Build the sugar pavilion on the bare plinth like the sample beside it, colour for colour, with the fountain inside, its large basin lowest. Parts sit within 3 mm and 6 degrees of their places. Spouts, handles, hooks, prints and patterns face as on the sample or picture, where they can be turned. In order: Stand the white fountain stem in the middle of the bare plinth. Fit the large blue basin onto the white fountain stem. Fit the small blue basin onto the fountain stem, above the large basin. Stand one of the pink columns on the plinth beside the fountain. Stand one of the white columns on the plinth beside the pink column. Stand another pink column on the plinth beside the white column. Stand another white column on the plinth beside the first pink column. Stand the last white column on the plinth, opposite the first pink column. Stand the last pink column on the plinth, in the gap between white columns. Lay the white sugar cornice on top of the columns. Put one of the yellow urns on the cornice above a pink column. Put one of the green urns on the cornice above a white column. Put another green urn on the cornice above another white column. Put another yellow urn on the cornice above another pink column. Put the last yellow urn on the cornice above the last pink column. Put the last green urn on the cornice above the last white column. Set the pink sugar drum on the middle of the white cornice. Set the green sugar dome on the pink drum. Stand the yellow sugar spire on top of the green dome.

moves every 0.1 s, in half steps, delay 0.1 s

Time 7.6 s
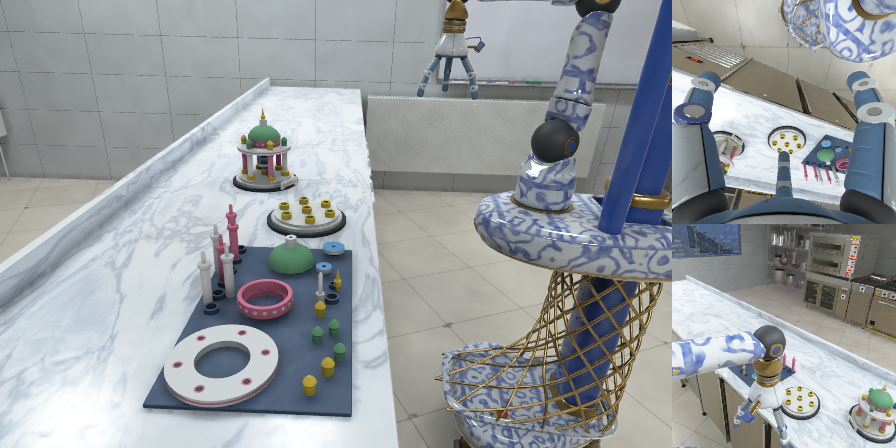C524 R580543574500600500482500402142t500418647i571541647m429541647e656485549

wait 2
R500502500e500490500
Re502480500
Re502472500
Re500468500
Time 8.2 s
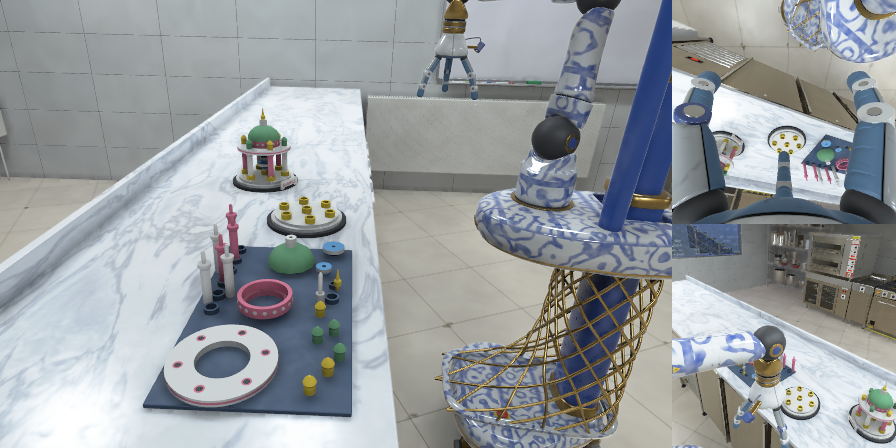C524 R580544574500600500482500402142t500418647i571541647m429541647e657482549

Re500464500
Re500462500
R500500500e498462500
R500498500e498466500
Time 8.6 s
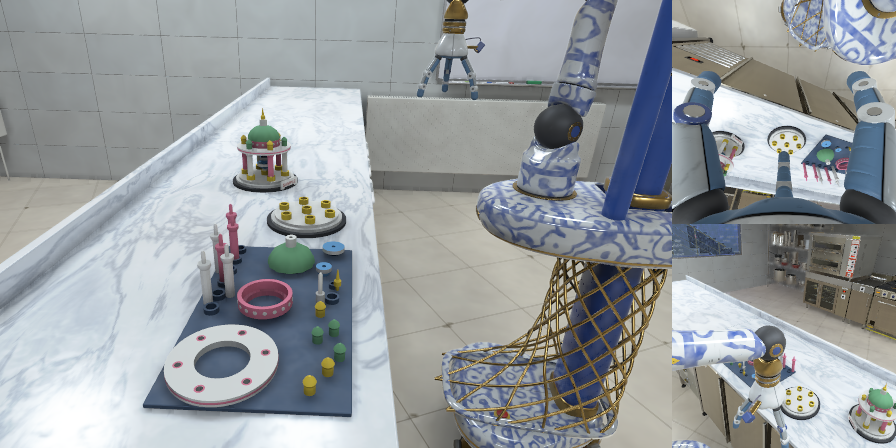C524 R580544574500600500482500402142t500418647i571541647m429541647e656474549

Re498476500
R500498500
hold
hold
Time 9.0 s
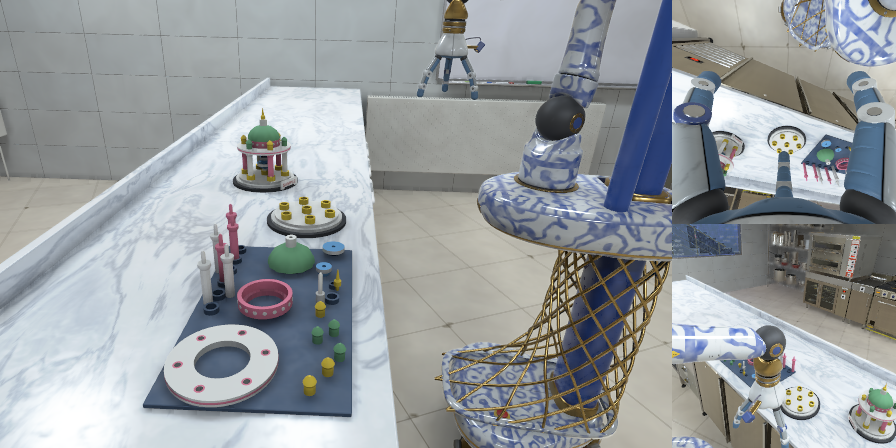C524 R580543574500600500482500402142t500418647i571541647m429541647e656471549

B501502501
B505508502
B510517504
B515527506
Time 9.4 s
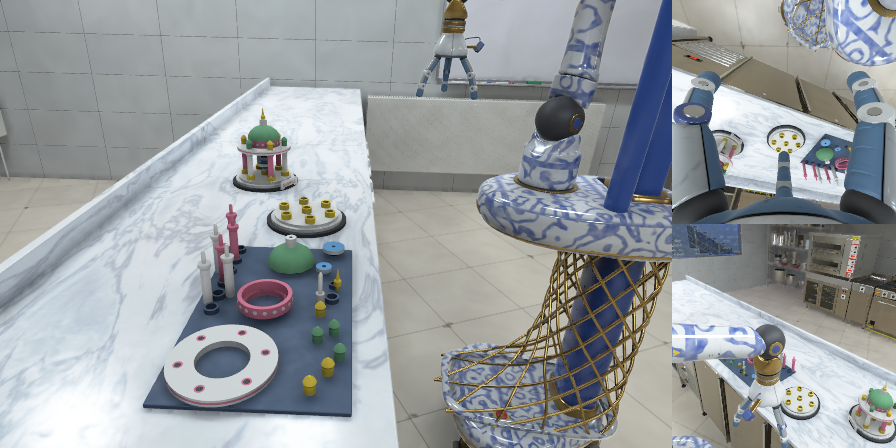C524 R577543571500600500483500402142t500418647i571541647m429541647e653471546

B520535509
B525542511
B528549513
B531554513
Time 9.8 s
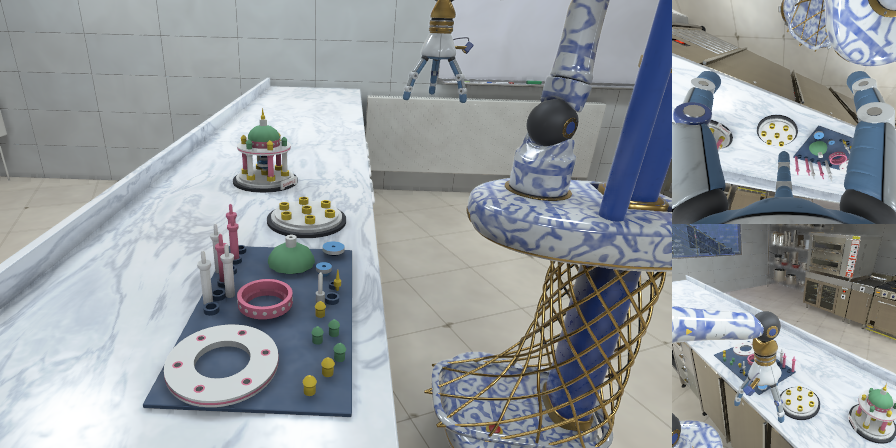C524 R563543553500600500486500401142t500418647i571541647m429541647e640471530

B533558514
B534560515
B534561516
B534560515
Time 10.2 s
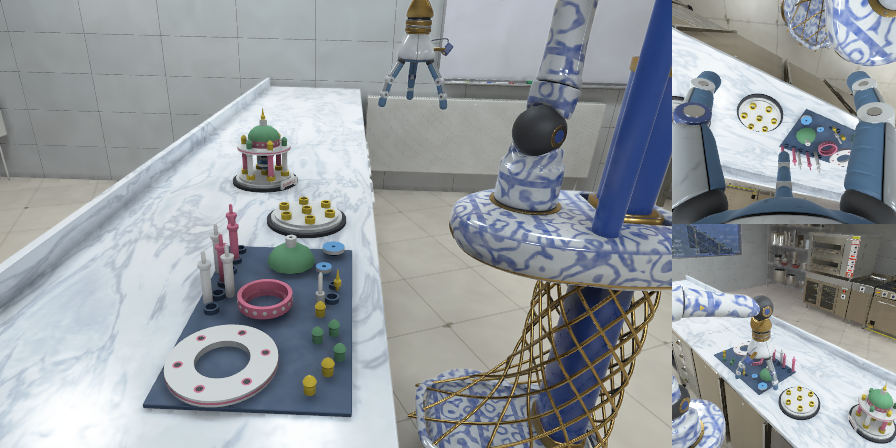C524 R544543526500600500490500401142t500418647i571541647m429541647e622471507

B532557514
B530553513
B528548512
B524542511
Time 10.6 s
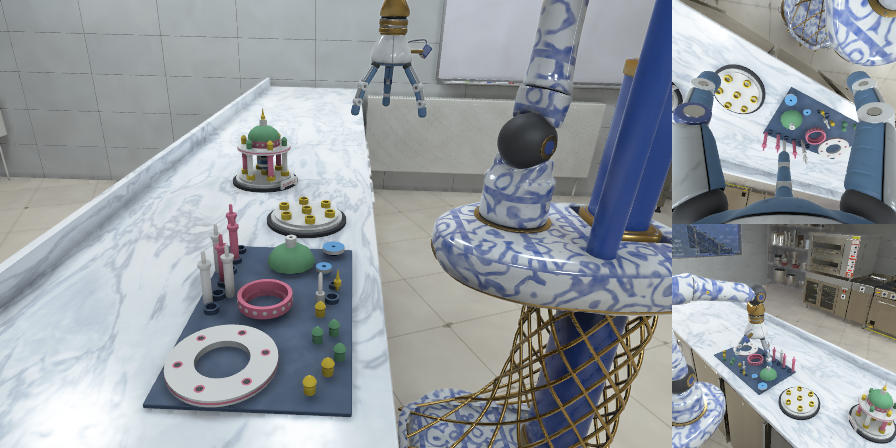C524 R528543501500600500494500400142t500418647i571541647m429541647e607471485

B520535509
B515526507
B510517504
B505508502
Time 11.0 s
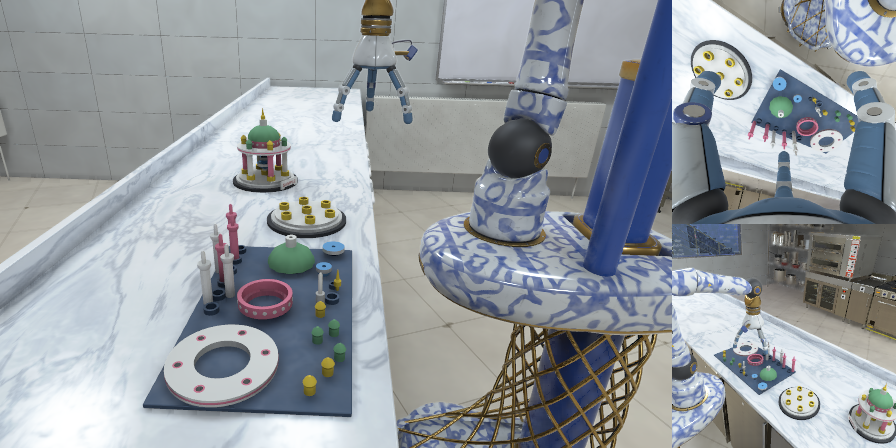C524 R520543488500600500496500400142t500418647i571541647m429541647e599471474

hold
hold
hold
hold
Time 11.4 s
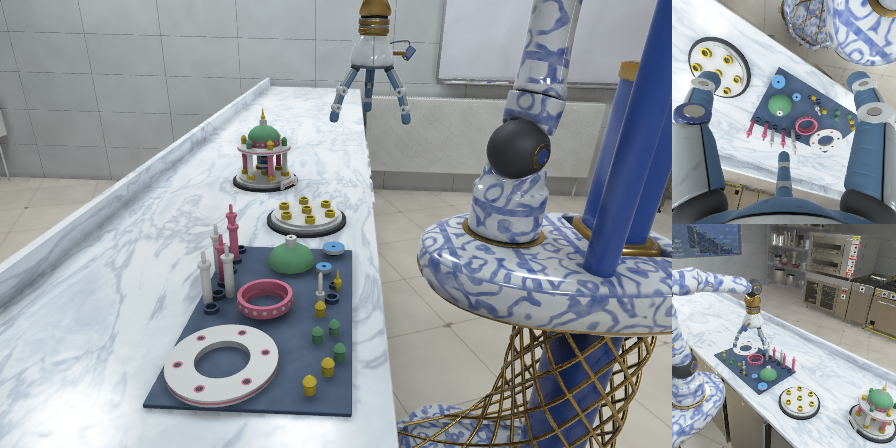C524 R520543488500600500496500400142t500418647i571541647m429541647e599471473

hold
hold
R495506491t500504500i496498500m504498500
R491514477t500510500i492495500m508495500
R482526457t500512500i490494500m510494500
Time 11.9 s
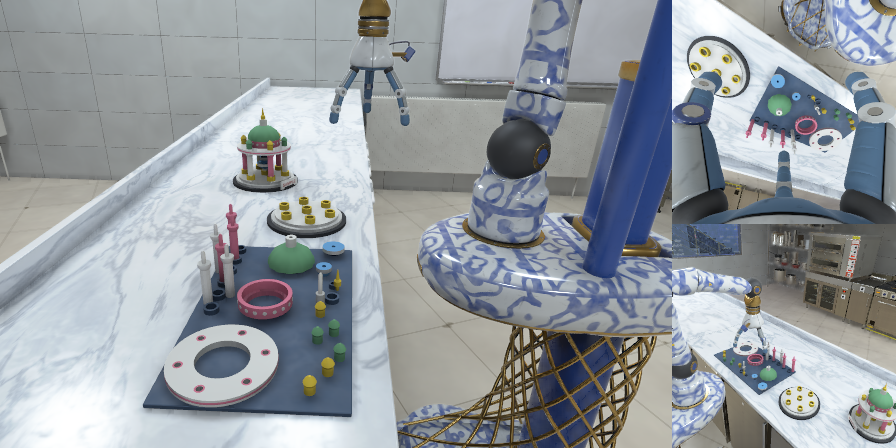C524 R519545485500600500496500400137t500423647i566538647m434538647e598471473

R474538438t500510500i491495500m509495500
R466548425500498500500t500507500i491495500m509495500
R463554416t500505500i491495500m509495500
R461554414t500505500i491495500m509495500
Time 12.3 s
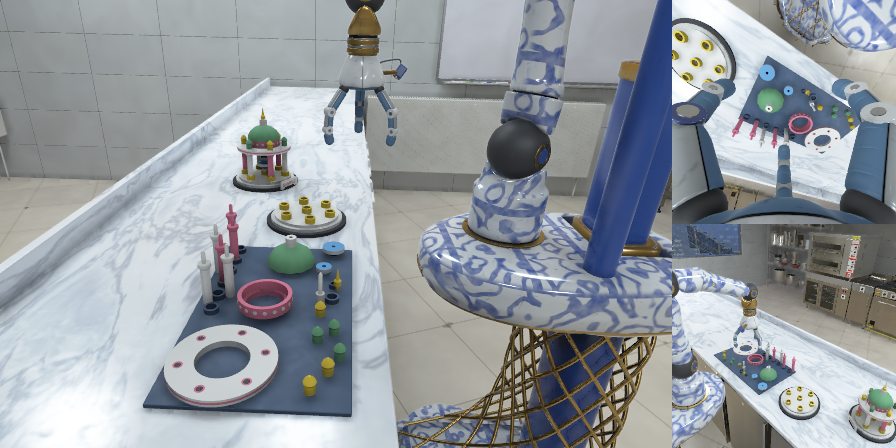C524 R512554471501600500497500400111t500435647i554531647m446531647e590470467

R461554414t500506500i491495500m509495500
R463554414498498502500t500507500i491495500m509495500
R463556414t500508500i490494500m510494500
R465562418t500508500i490494500m510494500
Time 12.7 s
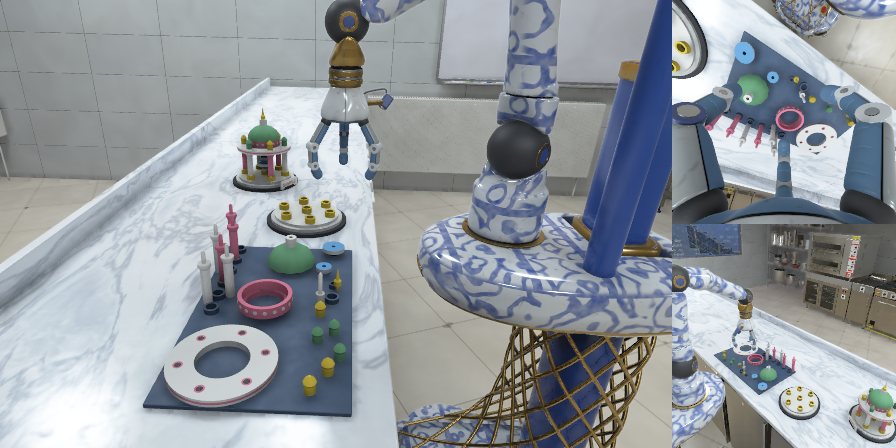C524 R504566452501600500498500400089t500443647i543525647m456525647e577470457

R466570425500498502500t500508500i490494500m510494500
R471580433t500508500i490494500m511494500
R475588444t500508500i489494500m511494500
R481590461t500512499i489494499m511494499
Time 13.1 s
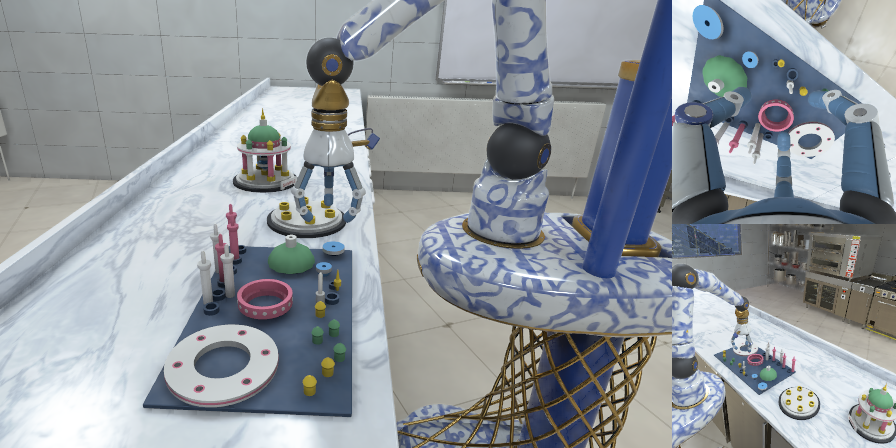C524 R498583438501600501499501400063t500453647i531518647m469518647e564474445

R487586474498498502500t500512499i489493499m511493499e448528454
R492576485t500512500i489493500m511493500
R495560493t500512500i491495500m506497500
R498540498t500511500i495498500m505498500
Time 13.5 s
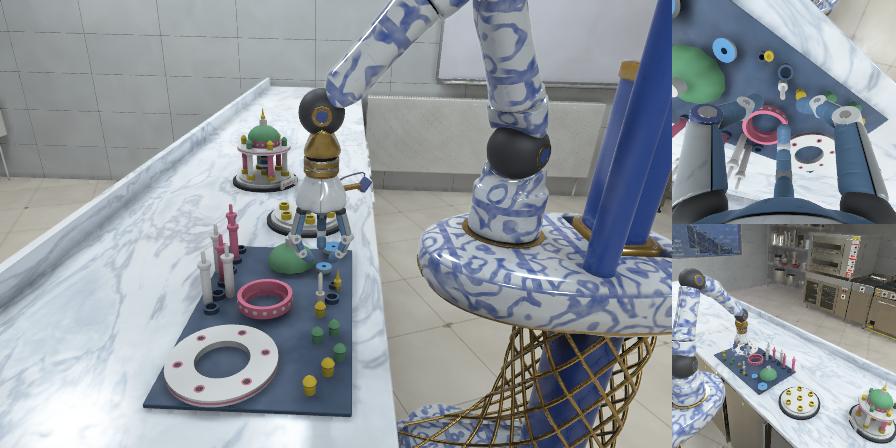C524 R496599434501600500500500400034t500469647i519511647m481511647e554480437

R500524500t500512500i497499500m503498500
R500510500t500503499i494497498m506496498
R500504500t500511495i483490491m518489491
Rt500504500i501500500m500501500
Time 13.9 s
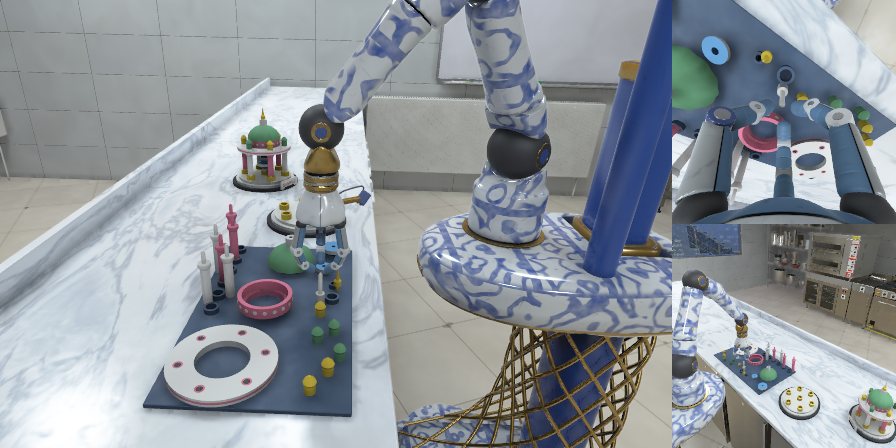C524 R496603434500600500499500400014t500480645i510506644m489506644e552481436

Rt500507498i495497497m506497497
Rt500496503i508505504m492505504
Rt500498502
hold
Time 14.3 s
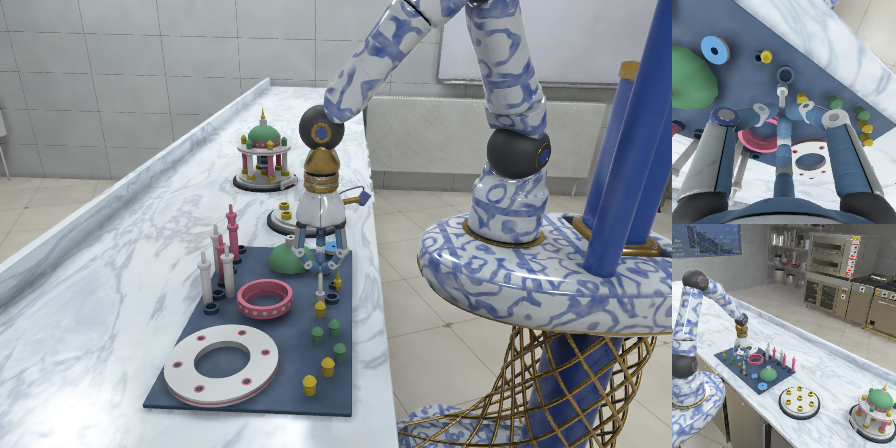C524 R496603434500600500499500400016t500481646i513508645m487508646e552481436

hold
hold
R502506502
R501516504i501500500m499500500
R501528504
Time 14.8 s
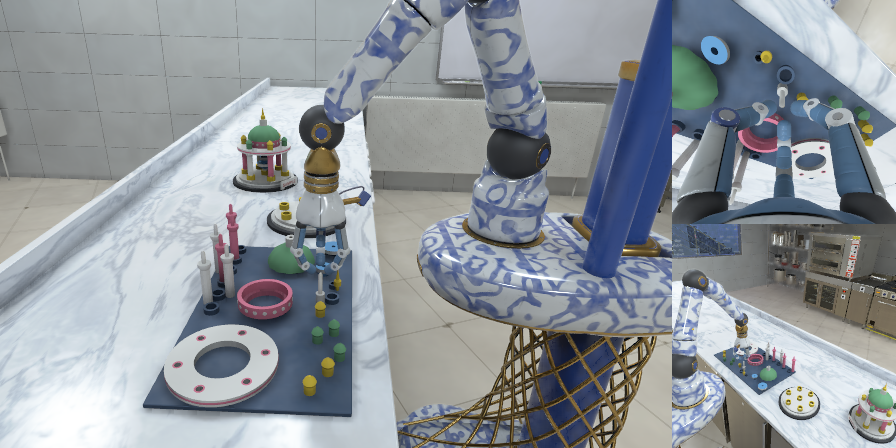C524 R496604434500600500499500400020t500481647i515509646m485509647e551481436

R499536504
R499538504
R500534502
R500526500
